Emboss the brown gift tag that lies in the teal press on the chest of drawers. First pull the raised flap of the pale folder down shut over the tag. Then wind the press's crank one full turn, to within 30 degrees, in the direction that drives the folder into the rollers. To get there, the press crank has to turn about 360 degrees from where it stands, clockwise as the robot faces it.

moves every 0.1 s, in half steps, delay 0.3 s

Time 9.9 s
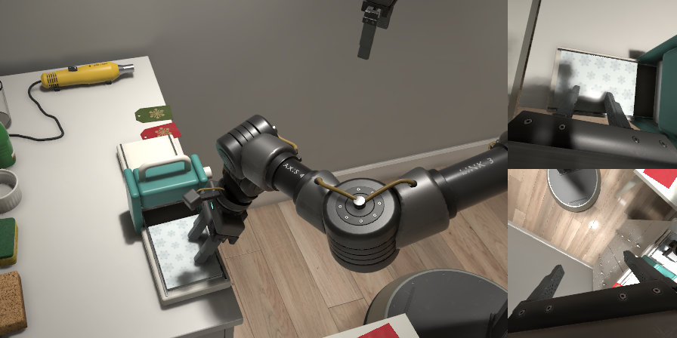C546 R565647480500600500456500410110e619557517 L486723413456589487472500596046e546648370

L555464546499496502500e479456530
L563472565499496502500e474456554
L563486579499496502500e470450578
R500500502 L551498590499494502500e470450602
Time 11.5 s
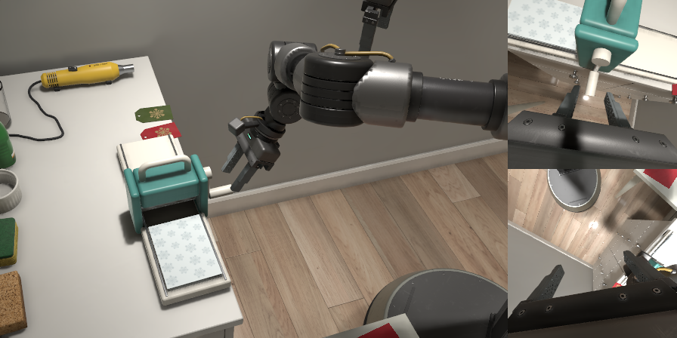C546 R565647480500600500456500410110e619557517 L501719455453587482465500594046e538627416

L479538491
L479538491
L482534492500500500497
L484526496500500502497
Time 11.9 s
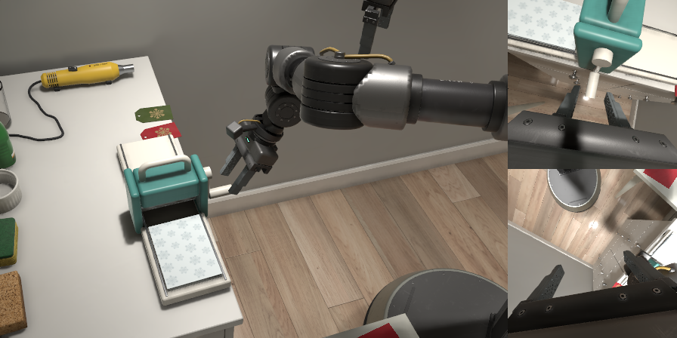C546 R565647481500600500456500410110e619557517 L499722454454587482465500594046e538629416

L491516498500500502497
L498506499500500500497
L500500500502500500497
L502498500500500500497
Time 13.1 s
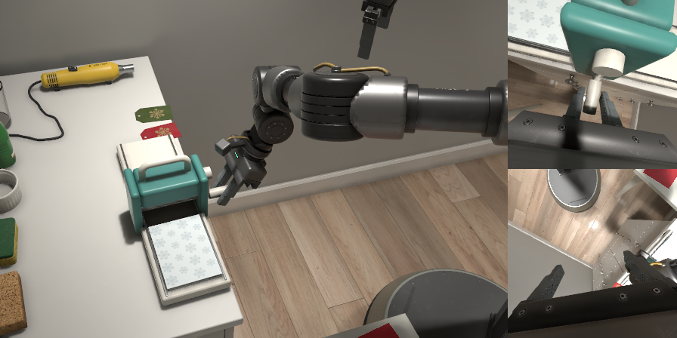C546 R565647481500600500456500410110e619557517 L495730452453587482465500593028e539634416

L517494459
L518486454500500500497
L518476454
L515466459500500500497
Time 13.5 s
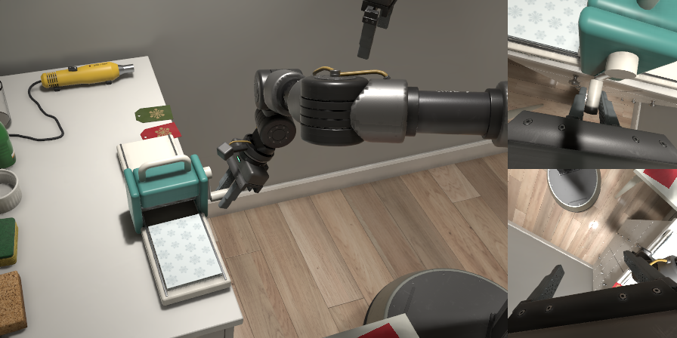C546 R565647481500600500456500410110e619557517 L496730448453587482465500594023e538634412

L511456468
L507446480e499460480
L504438491e497450488
L499432502e499440502
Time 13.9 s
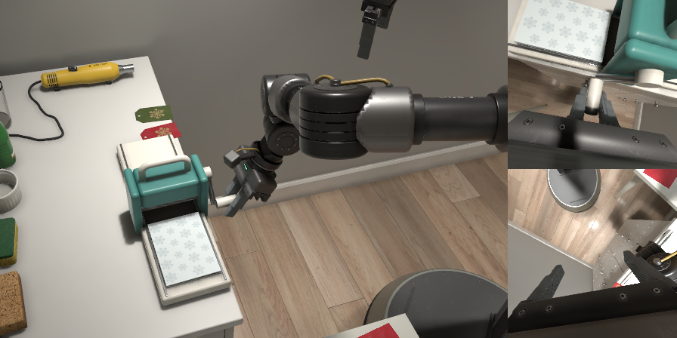C546 R565647481500600500456500410110e619557517 L500725440453587483465500594021e537630402

L495428512e501436512
L491430523e503440520
L487436532e506442532
L485444541e507448537
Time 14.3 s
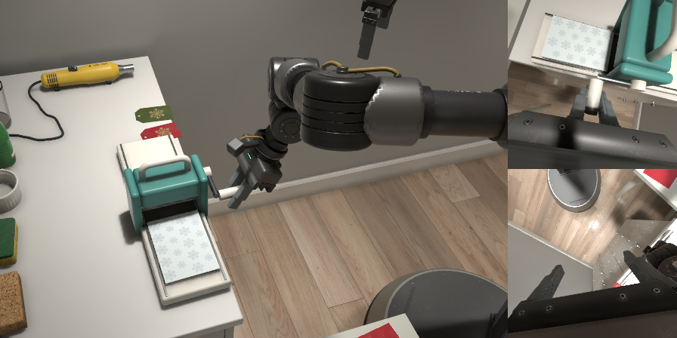C546 R565647480500600500456500410110e619557517 L501713437454587483465500594021e536620399

L482452546
L480464552
L479474555
L479488557
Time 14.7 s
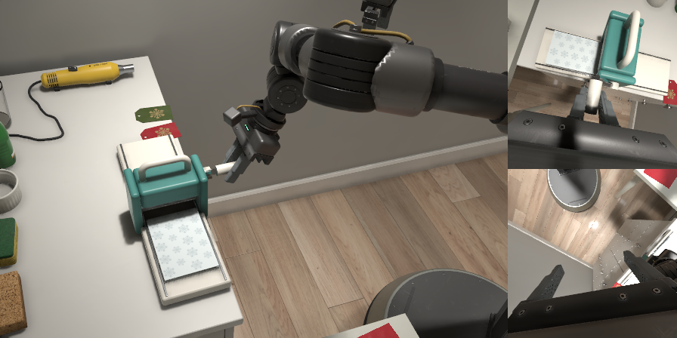C546 R565647481500600500456500410110e619557517 L498700443454587483465500594021e537608404

L480500559
L479514557
L482528552
L484540543
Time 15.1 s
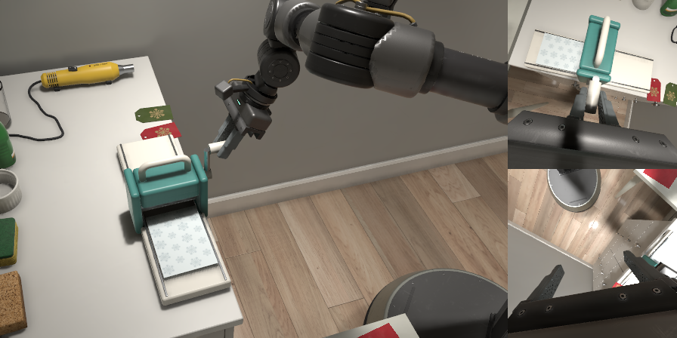C546 R565647480500600500456500410110e619557517 L494696453454587482465500594021e539607414

L486548536
L492556525
L495562514
L501568504
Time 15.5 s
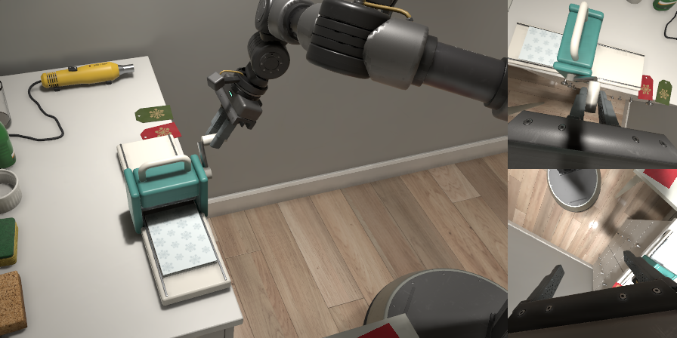C546 R565647481500600500456500410110e619557517 L490701464454587482465501594021e540612426

L503570495
L507570486
L509564477
L513556470
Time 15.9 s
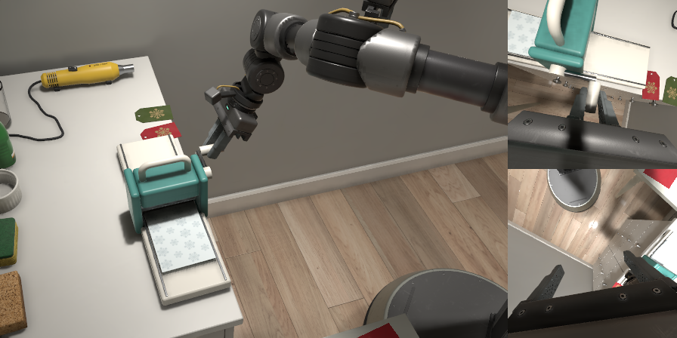C546 R565647481500600500456500410110e619557517 L489713467453587482465500594021e542622431

L516550463
L517538459
L518528456
L516516463
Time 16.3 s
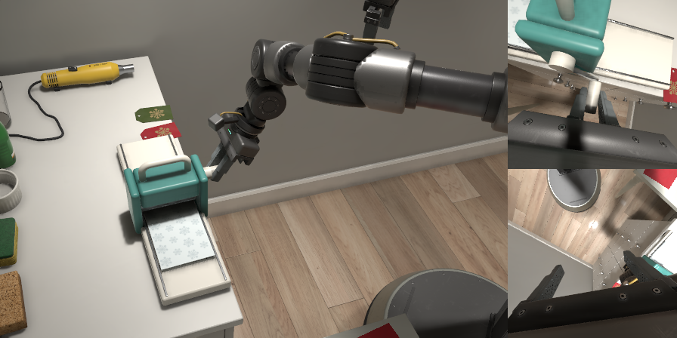C546 R566647480500600500456500410110e619557517 L491724462453586482465500594021e541629428

L511510470
L508504482
hold
hold
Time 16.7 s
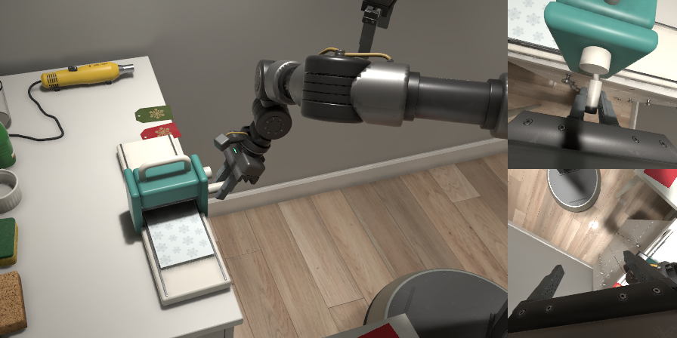C546 R565647481500600500456500410110e619557517 L494729454453586483465500594021e539631420

hold
L503502495500500500511
hold
hold
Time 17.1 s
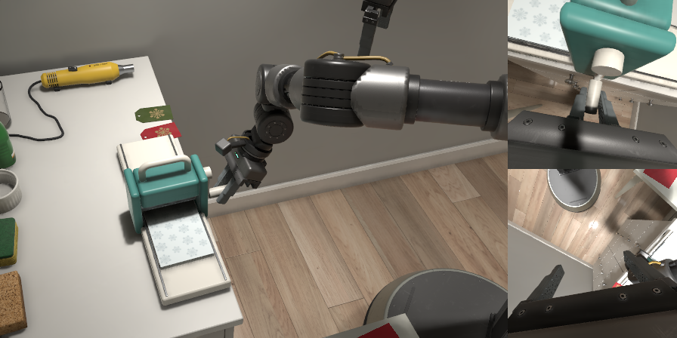C546 R565647481500600500456500410110e619557517 L495730452453587483465500594021e538631418

hold
hold
hold
L505492503500500500540
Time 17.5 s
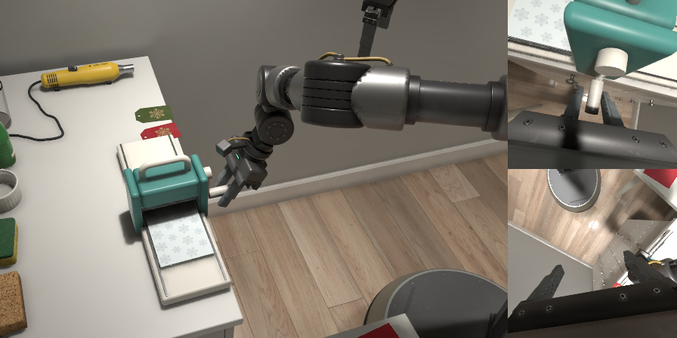C546 R565647480500600500456500410110e619557517 L495730452453587483465500594032e539631418

L511478503500500500540
L518462506500500500540
L525450510500500500540
L532444513500500500538
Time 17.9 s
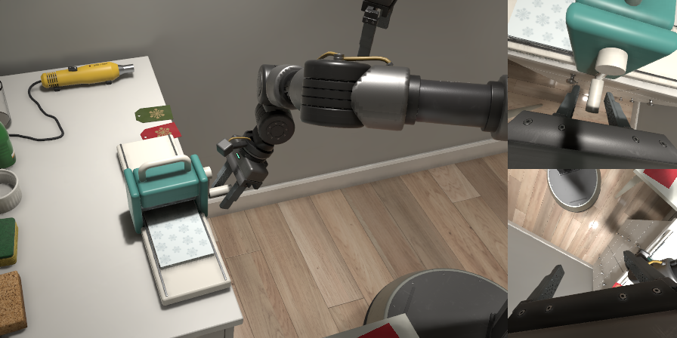C546 R565647481500600500456500410110e619557517 L496729452453587483465500594053e538630418

L532442513
L527450510
L520462507
L514478505
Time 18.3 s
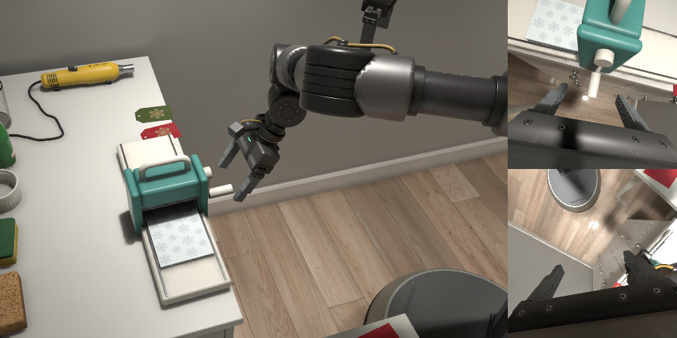C546 R565647481500600500456500410110e619557517 L501718454453587483465499594096e538624417

hold
L500498500
hold
hold
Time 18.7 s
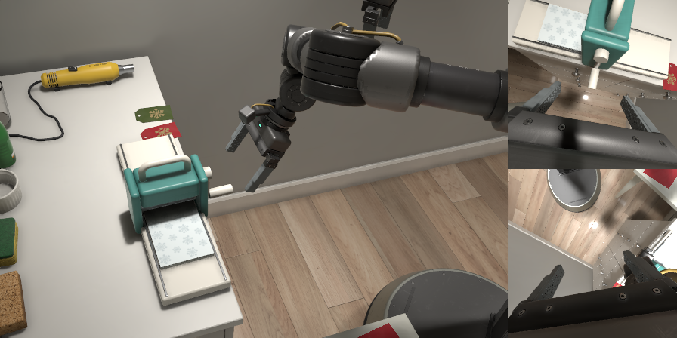C546 R565647481500600500456500410110e619557517 L505711455453587483465499594110e538618417

hold
hold
hold
hold
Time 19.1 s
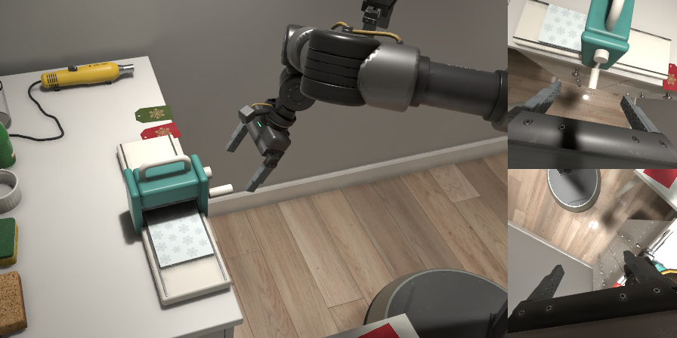C546 R565647481500600500456500410110e619557517 L505711455453587483465500594110e538618417

hold
hold
hold
hold
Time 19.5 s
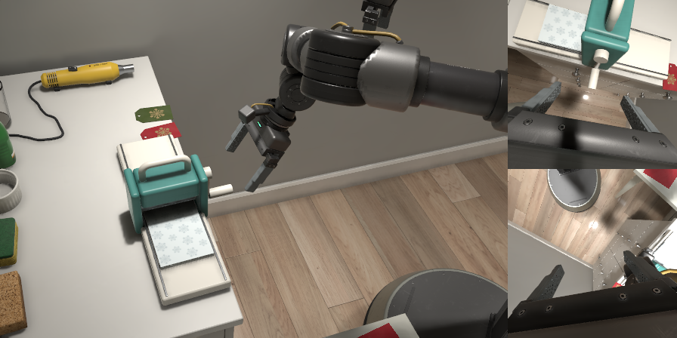C546 R565647481500600500456500410110e619557517 L505711455453587483465500594110e538618417

hold
hold
hold
hold
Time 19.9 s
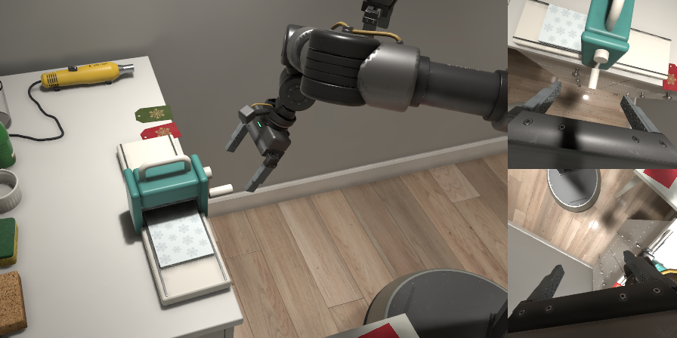C546 R565647481500600500456500410110e619557517 L505711455453587483465500594110e538618417

done
